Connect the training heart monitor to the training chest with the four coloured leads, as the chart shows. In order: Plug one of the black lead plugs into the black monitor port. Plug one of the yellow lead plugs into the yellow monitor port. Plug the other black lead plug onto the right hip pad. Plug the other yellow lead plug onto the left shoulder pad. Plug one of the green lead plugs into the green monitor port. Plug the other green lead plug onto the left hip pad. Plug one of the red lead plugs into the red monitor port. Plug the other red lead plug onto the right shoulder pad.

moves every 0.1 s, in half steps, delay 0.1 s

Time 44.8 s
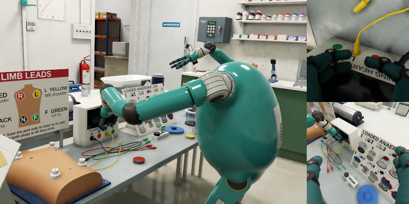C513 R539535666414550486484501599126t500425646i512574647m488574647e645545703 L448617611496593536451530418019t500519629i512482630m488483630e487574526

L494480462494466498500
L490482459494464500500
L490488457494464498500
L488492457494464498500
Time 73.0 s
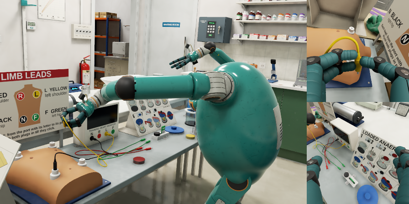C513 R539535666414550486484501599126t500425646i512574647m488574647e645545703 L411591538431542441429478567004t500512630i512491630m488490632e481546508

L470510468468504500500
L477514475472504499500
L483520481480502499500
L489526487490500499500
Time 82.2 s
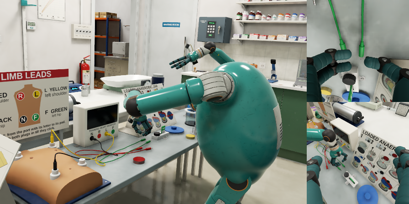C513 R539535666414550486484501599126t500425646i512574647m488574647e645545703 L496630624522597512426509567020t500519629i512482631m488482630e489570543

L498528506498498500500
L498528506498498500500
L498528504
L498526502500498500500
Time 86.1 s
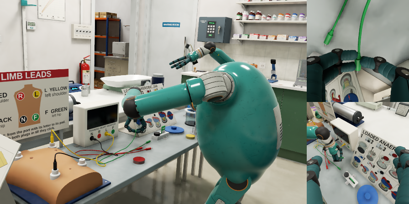C513 R539535666414550486484501599126t500425646i512574647m488574647e645545703 L486626622505598521400505497004t500512629i512492630m488490631e487570535

L478498493498464504500
L476500495498464504500
L476500495500464502500
L476502493500464502500
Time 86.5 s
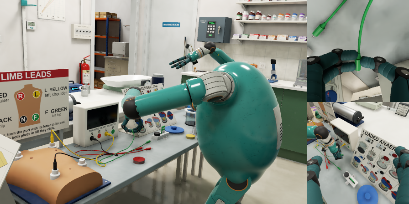C513 R539535666414550486484501599126t500425646i512574647m488574647e645545703 L481625620497598521405503470004t500512630i512492630m488490631e487570533

L476504493500464504500
L474506497500464504500
L474506499500464502500
L474506499500464502500
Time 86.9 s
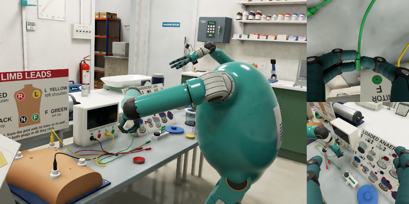C513 R539535666414550486484501599126t500425646i512574647m488574647e645545703 L475626619489598519416502445004t500512630i512492630m488490631e487571533

L476508499500466502500
L478510503500470504500
L480512505500476502500
L480514507500484502500
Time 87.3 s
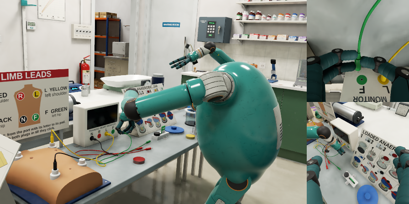C513 R538535666414550486484501599126t500425646i512574647m488574647e645545703 L469628619483597516433501426004t500512630i512492630m488490631e488572535

L482514507500492502500
L488508505
L496502502500500500500
hold
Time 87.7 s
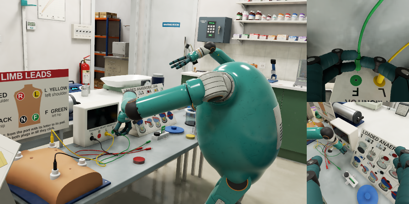C513 R538535666414550486484501599126t500425646i512574647m488574647e645545703 L466630620481597514439500421004t500512630i512492630m488490631e489573538

hold
L498498504
L494498508
L489496511
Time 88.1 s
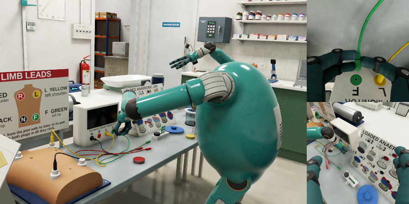C513 R539535666414550486484501599126t500425646i512574647m488574647e645545703 L465630621481597514439500421004t500512630i512492630m488490631e489573538

L487494511
L489494509
L492496508
L494500506
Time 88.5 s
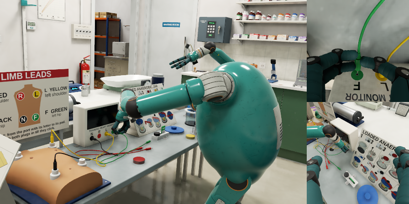C513 R539535666414550486484501599126t500425646i512574647m488574647e645545703 L463629623481597514439500421004t500512630i512492630m488490631e489572541

L494502506
L494504504
L496502504
L496502504
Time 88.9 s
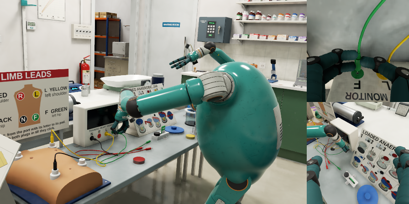C513 R538535666414550486484501599126t500425646i512574647m488574647e645545703 L462630624482597514439500421004t500512630i512492630m488490631e489571542

L494502504
L494502504
L494500504
L496500504
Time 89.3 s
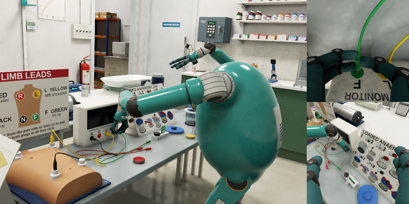C513 R538535666414550486484501599126t500425646i512574647m488574647e645545703 L460630625481597514439500421004t500512630i512492630m488490631e489571544

L498500502500498500500
Lt500488492i500508496m500512494
Lm500511494
Lm500512494
L498498502t500486491i500510495m500513493
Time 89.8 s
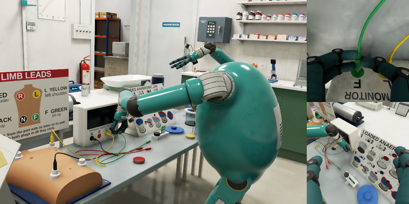C513 R539535666414550486484501599126t500425646i512574647m488574647e645545703 L460630625481597514440500420004t500512630i512492630m488490631e490571544

L496498502t500485490i500511494m500514492
L494498504
L492498506t500484489m500515492
L490498507
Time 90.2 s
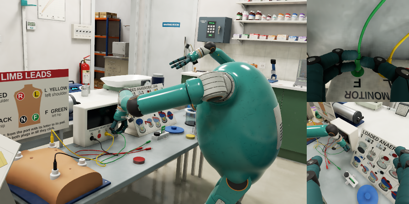C513 R539535666414550486484501599126t500425646i512574647m488574647e645545703 L460630625482597514440500420004t500512630i512492630m488490631e490571545

L490500507
L490500507
L487500509
L485500511
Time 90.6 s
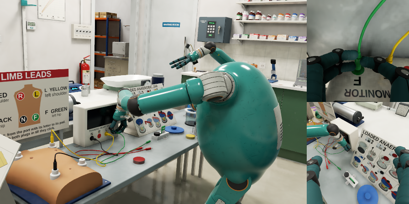C513 R539535666414550486484500599126t500425646i512574647m488574647e645545703 L459630626482597514440500420004t500512630i512492630m488490631e490570546

L483498511
hold
hold
L494500504
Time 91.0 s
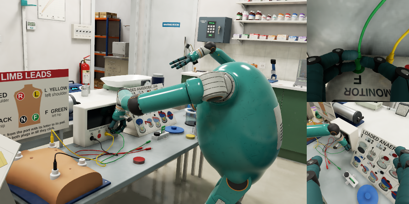C513 R539535666414550486484500599126t500425646i512574647m488574647e645545703 L458630627482597514440500420004t500512630i512492630m488490631e490570547

L498500502t500489492i500506495m500510494
Lt500499498i500497499m500500498
Lt500506500i500491500m500494499
Lt500507501i500490501m500492500
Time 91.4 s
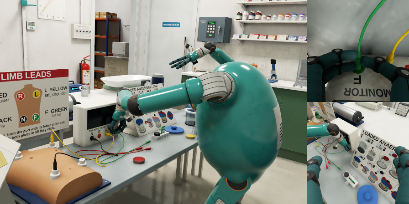C513 R539535666414550486484501599126t500425646i512574647m488574647e645545703 L458630627481597514440500420005t500512629i512491629m488489631e490570547

Lt500508501i500491502
L502494500t500503500i500496501
L502480498t500500499i500499500m500499500
L502460498
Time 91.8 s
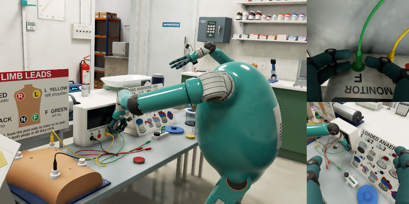C513 R538535666414550486484501599126t500425646i512574647m488574647e645545703 L458629627481597514440500420021t500520630i512482631m488482631e490570547

L502448498500502498500i500501500
L506446494500512498500
L514450493500524498500
L520460493500532498500
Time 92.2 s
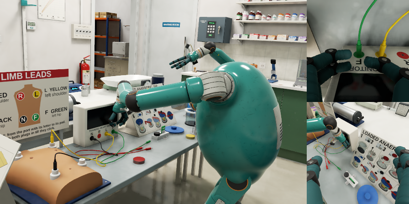C513 R538535666414550486484501599126t500425646i512574647m488574647e645545703 L459618626483597515435501424019t500519629i512483631m488482631e488566545

L528472494500536498500
L532482492500538498500
L536488492500538498500
L538492492500538498500e493494482
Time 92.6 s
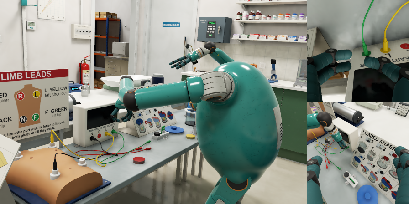C513 R538535666414550486484501599126t500425646i512574647m488574647e645545703 L466612625489598519417501445019t500519629i512483631m488482631e486564541

L538494494500538496500
L538498494500538496500
L542502492500538498500
L544504492500538498500
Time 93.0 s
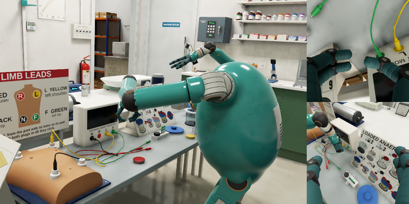C513 R538535666414550486484501599126t500425646i512574647m488574647e645545703 L474611623496598521404503471019t500519629i512483631m488482631e485563537

L542506492500538496500
L542510492500538496500
L542512492500538498500
L542514492500538498500
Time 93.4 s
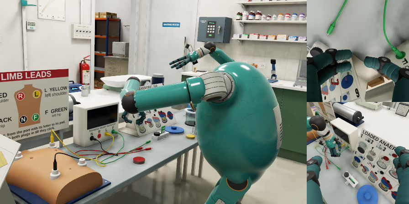C513 R538535666414550486484501599126t500425646i512574647m488574647e645545703 L484613622504598521400504500019t500519629i512483631m488482631e485565535

L542518494500538498500
L542522494500536496500
L540524494500536496500
L538528494502538498500
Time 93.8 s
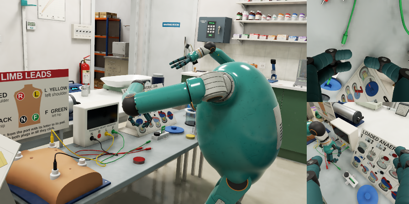C513 R539535666414550486484501599126t500425646i512574647m488574647e645545703 L494617620512597519404506528019t500519629i512483631m488482631e486567534

L538530494502538498500
L530532496500532498500
L522534497500526498500
L516534499500516498500
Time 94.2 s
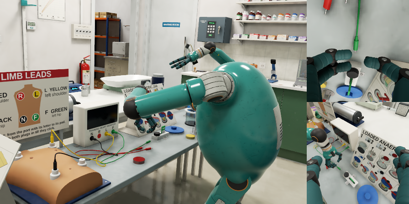C513 R539535666414550486484501599126t500425646i512574647m488574647e645545703 L501624619517597516415507552019t500519629i512483631m488482631e487571535

L510532499500508498500
L504520498
hold
hold
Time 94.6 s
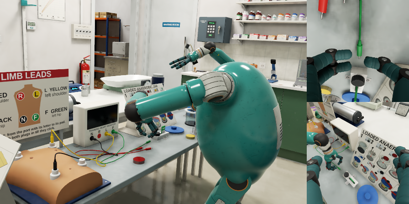C513 R538535666414550486484501599126t500425646i512574647m488574647e645545703 L503629619519597515418508557019t500519629i512483631m488482631e488574535

L500508502500498502500
L500516502
L500522500500496500500
L500526500
L500528500498496500500
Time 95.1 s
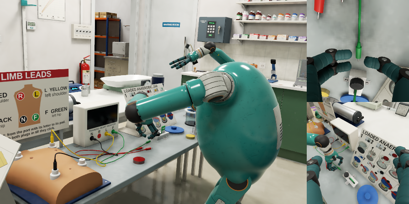C513 R539535666414550486484501599126t500425646i512574647m488574647e645545703 L503632619518597515417507555019t500519629i512483631m488482631e489575535

L500526500
L500524500
L500520500
L500512500
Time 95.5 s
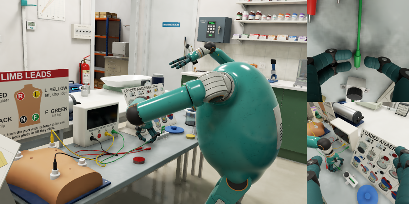C513 R539535666414550486484501599126t500425646i512574647m488574647e645545703 L503638619518597514416508554019t500519629i512483631m488482631e490578535

L500508500
hold
hold
Lt500497501i500504501m500505500
Lt500496501
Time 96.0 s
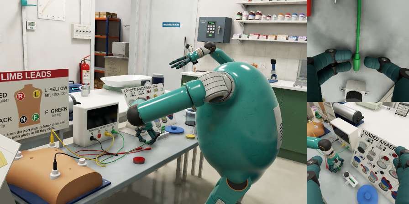C513 R539535666414550486484501599126t500425646i512574647m488574647e645545703 L503640619518597515416508554019t500518629i512483630m488482631e491579535

Li500504501m500505500
Lt500497501i500504501m500505500
Lt500497501i500504501m500505500
Lt500497500i500504501m500505500
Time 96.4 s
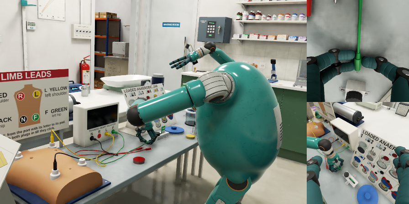C513 R539535666414550486484501599126t500425646i512574647m488574647e645545703 L503639619518597515416508554008t500514629i512488630m488488631e491579535

Lt500502500i500504501m500500499
Lt500498498i500501499m500503498
Lt500492495i500505497m500507495
Lt500487492i500508496m500511494
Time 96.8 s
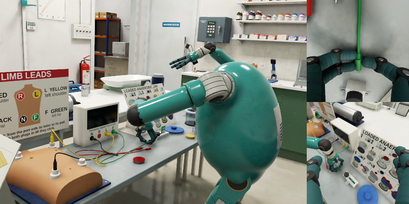C513 R539535666414550486484501599126t500425646i512574647m488574647e645545703 L503640619518597514416508554006t500513629i512490629m488490630e491579535

Lt500486491i500510495m500513493
hold
Lt500486491i500510495
hold
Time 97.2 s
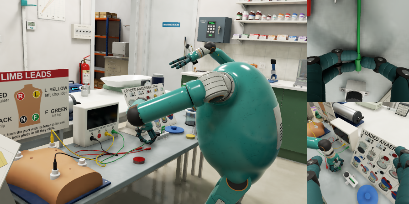C513 R539535666414550486484501599126t500425646i512574647m488574647e645545703 L503640619518597515416508554004t500512629i512492629m488490630e491579535

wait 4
L500502500
L500494500
L500482500
L498462500500500502500t500486491m500513493
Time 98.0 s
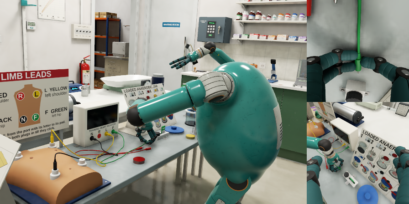C513 R538535666414550486484501599126t500425646i512574647m488574647e645545703 L503639619518597514416508554004t500512629i512492629m488490631e491578535

L498448498496502504500t500489494i500507497m500511495
L493434488489504509500
L489424477485506515500t500489493
L484416465483506517500
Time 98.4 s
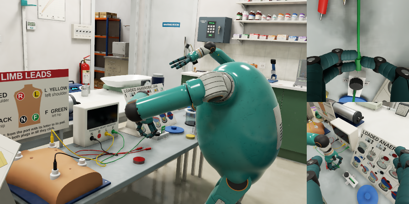C513 R539535666414550486484501599126t500425646i512574647m488574647e645545703 L502628618515598511417506555004t500512630i512492630m488490631e488572536

L478414453481506519500t500488492i500508495m500512493
L471416444481506519500t500486491i500509495m500513493
L469420440481508519500t500485490i500510494m500514492e479416483
L469424434479508519500t500484489i500511493e481392477
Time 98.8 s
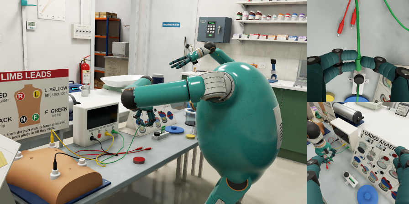C513 R539535666414550486484501599126t500425646i512574647m488574647e645545703 L497610608500600498418502558004t500512630i512492630m488490631e484559535

L468428430479506519500i500511494m500515491e488392471
L466434428481506519500e496396466
L464440424481508519500e502398462
L460442422481508519500e508404458
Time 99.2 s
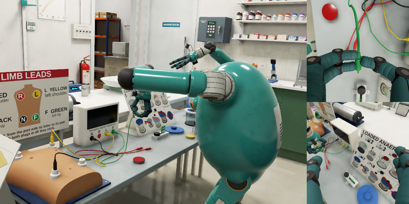C513 R539535666414550486484501599126t500425646i512574647m488574647e645545703 L490594592485598484422498562004t500512630i512492630m488490631e481536529

L460448420479506519500e512420457
L460452418479506519500t500485490i500510494m500514492e519426453
L458456416481506521500e521438449
L459462414481506521500t500488492i500508496m500512494e523446447
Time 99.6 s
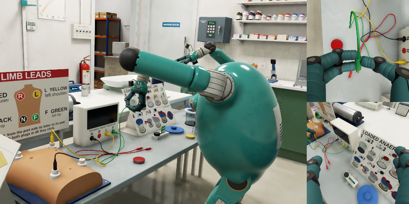C513 R538535666414550486484501599126t500425646i512574647m488574647e645545703 L480582574470591472426496567004t500512630i512492630m488490631e483517518

L459468412479506521500e521460445
L457470410479508521500e525464445
L457478408479508521500e523478439
L455484407479508521500t500487492m500512493e521492439
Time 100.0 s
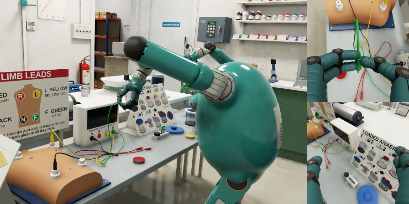C513 R538535666414550486484501599126t500425646i512574647m488574647e645545703 L471574554454580461430495571004t500512630i512492630m488490632e488508506

L455492407479508521500t500488492e519506435
L455498407479508523500t500487492e520514433
L455504405479506523500t500488492e521518437
L455514405479506523500t500486491i500509495m500513493e523520439
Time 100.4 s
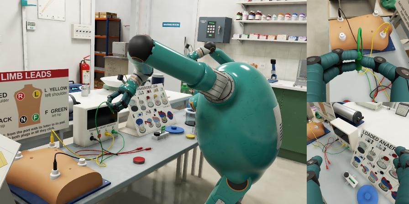C513 R538535666414549486484501599126t500425646i512574647m488574647e645545703 L460572534439564453435495576004t500512630i512492630m488490632e493508491

L457522408479508523500t500487492m500512493
L459534412479508523500t500486491m500513493
L459548414479508523500t500485490i500510494m500514492
L460556422481508523500t500484489i500511493m500515491
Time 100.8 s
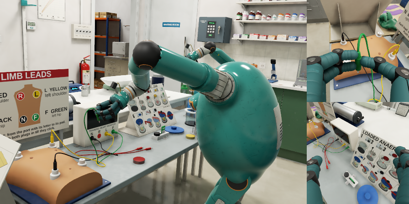C513 R539535666414550486484501599126t500425646i512574647m488574647e646544703 L450576513428545447440497580004t500512630i512492630m488490632e498514479

L468566430481508521500
L477566449485506515500
L484562465491504510500
L489552481496502506500t500485490i500510494m500514492
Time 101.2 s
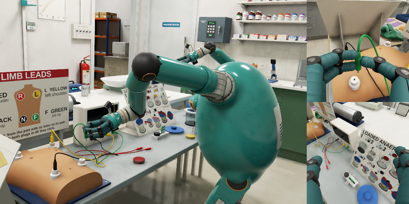C513 R539535666414550486484501599126t500425646i512574647m488574647e645545703 L443589498420526446444500583004t500512630i512492630m488490632e497522476

L494540492t500488492i500508496m500512494e490530503
L498522496e496518500
Lm500512493
hold
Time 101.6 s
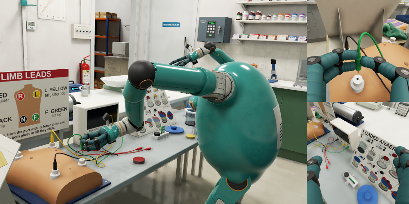C513 R538535666414550486484501599126t500425646i512574647m488574647e645545703 L441598495419523447445500584004t500512630i512492630m488490632e495528477

hold
hold
hold
hold
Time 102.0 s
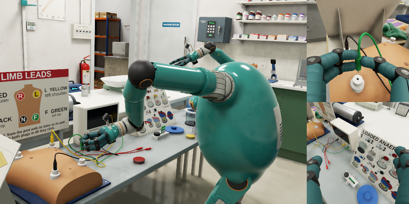C513 R539535666414550486484501599126t500425646i512574647m488574647e645545703 L441598495419523447445500584004t500512630i512492630m488490632e495528477

hold
hold
L502504502498500500500
L502510502
L502516504496502500500
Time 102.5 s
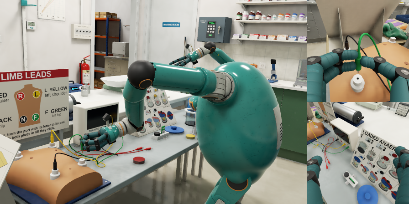C513 R539535666414550486484501599126t500425646i512574647m488574647e645545703 L441598496419523447445501584004t500512630i512492630m488490632e494528478

L502518504494502500500
L502516504
L502512502496500502500
L500508500
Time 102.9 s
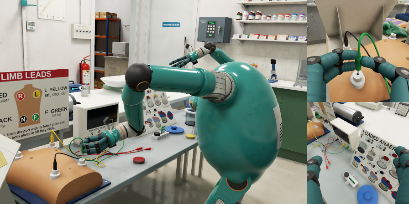C513 R538535666414550486484501599126t500425646i512574647m488574647e645545703 L442601497418521447446503584004t500512630i512492630m488490632e492531480

L498508498
L496508500
L496506500
L498506498
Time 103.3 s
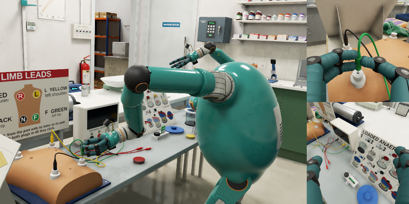C513 R539535666414550486484501599126t500425646i512574647m488574647e645545703 L441603496418520446446504584004t500512630i512492630m488490632e491532482

L498506498
L498506500
L500508500
hold
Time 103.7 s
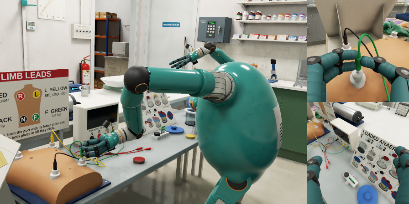C513 R539535666414550486484501599126t500425646i512574647m488574647e645545703 L441604496418520446446504584004t500512630i512492630m488490632e491533482

Lt500486491i500509495m500513493
Lt500485490i500510494m500514492
Lt500484489i500512493m500516491
hold
L500504500t500483488
hold
L502508500
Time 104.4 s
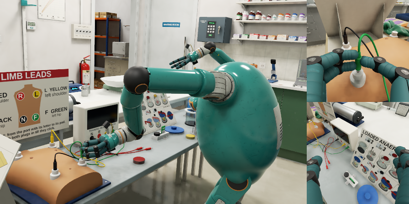C513 R539535666414550486484501599126t500425646i512574647m488574647e645545703 L441605496418520446446504584004t500512630i512492630m488490632e491534482

L502512500
L500514500
L500512500
L500514500
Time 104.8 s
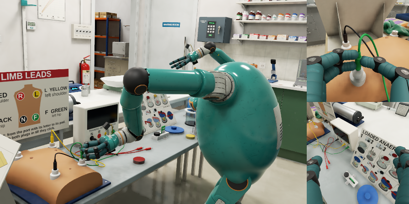C513 R539535666414550486484501599126t500425646i512574647m488574647e645545703 L441606496418520446446503584004t500512631i512493630m488490632e490534483

L500518500
L500520500
L500520500
L502514500
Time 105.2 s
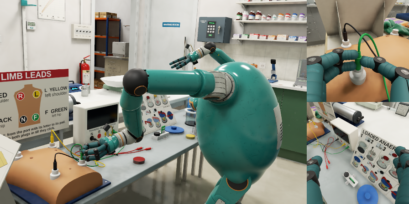C513 R539535666414550486484501599126t500425646i512574647m488574647e645545703 L441608496418519446446503584004t500512630i512492630m488490632e490536484

hold
hold
L500508500t500485489i500510493m500514491
L500504500t500493495i500502497m500506495
Lt500503499i500493499m500496497
